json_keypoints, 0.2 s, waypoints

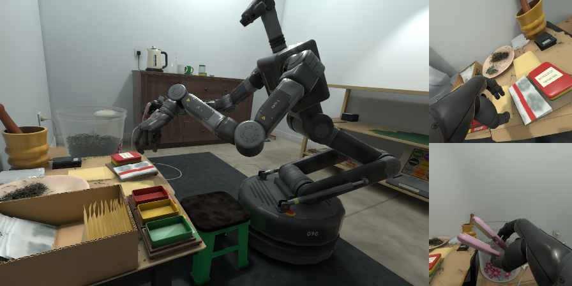R 752 -177 161, 49 70 -52, 79 -10 61, 40, tips 15 19 125, 24 75 125, 6 73 125, -10 41 60, -21 40 55. L 680 231 111, 5 4 -100, -81 -59 -6, 37, tips 15 -21 124, 24 -73 126, 6 -73 125, -10 -40 66, -21 -39 59. Base. Camera 538 1031 379, -11 -95 -28, -99 9 8
{"right": {"points": [692.2, -261.0, 223.0, 728.0, -174.4, 142.3, 775.0, -180.5, 178.8], "thumb": [14.7, 18.8, 124.8], "index": [23.5, 74.7, 125.3], "middle": [5.8, 72.7, 125.4], "ring": [-9.6, 40.8, 60.5], "little": [-21.4, 40.2, 54.6]}, "left": {"points": [674.5, 226.2, 231.0, 657.4, 213.7, 109.5, 703.5, 247.5, 113.0], "thumb": [15.1, -20.7, 124.5], "index": [23.7, -73.1, 125.5], "middle": [6.4, -72.9, 125.4], "ring": [-10.3, -40.2, 65.8], "little": [-21.0, -39.3, 59.2]}, "base": [0.0, 0.0, 0.000]}

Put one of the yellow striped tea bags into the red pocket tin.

{"right": {"points": [692.1, -261.0, 223.6, 733.7, -175.2, 147.4, 769.2, -179.8, 175.0], "thumb": [15.1, 23.3, 123.9], "index": [23.4, 73.3, 125.1], "middle": [5.8, 70.7, 125.2], "ring": [-9.7, 41.0, 60.3], "little": [-21.1, 40.2, 54.5]}, "left": {"points": [685.5, 187.8, 228.4, 668.8, 174.8, 106.7, 715.5, 210.5, 110.7], "thumb": [15.3, -19.6, 124.7], "index": [23.8, -73.8, 125.6], "middle": [6.3, -73.3, 125.5], "ring": [-10.4, -40.3, 66.0], "little": [-21.0, -39.4, 59.5]}}
